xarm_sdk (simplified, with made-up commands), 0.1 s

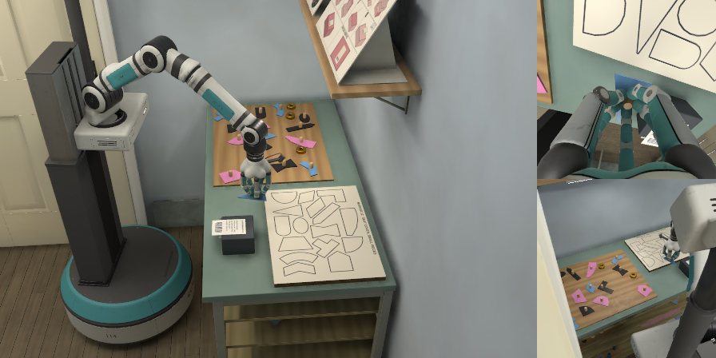R 647 -244 114, 0 0 -100, -46 -89 0, 10, tips 0 -12 147, 14 -5 147, 9 12 147, -7 10 146, -11 -4 147. Base. Camera 803 -1808 1353, -6 80 -60, 100 6 -1
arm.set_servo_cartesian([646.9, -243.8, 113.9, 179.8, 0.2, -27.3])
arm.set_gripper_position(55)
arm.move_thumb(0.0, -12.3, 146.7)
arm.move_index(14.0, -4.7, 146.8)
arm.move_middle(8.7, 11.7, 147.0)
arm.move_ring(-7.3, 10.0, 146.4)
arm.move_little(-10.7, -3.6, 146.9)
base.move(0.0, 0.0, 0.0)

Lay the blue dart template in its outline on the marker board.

arm.set_servo_cartesian([648.8, -255.9, 113.9, 180.1, -0.1, -35.8])
arm.set_gripper_position(0)
arm.move_thumb(0.0, 0.9, 139.4)
arm.move_index(-4.2, 2.3, 135.6)
arm.move_middle(-1.6, -6.2, 134.9)
arm.move_ring(3.6, -4.1, 135.4)
arm.move_little(7.3, 1.7, 134.9)
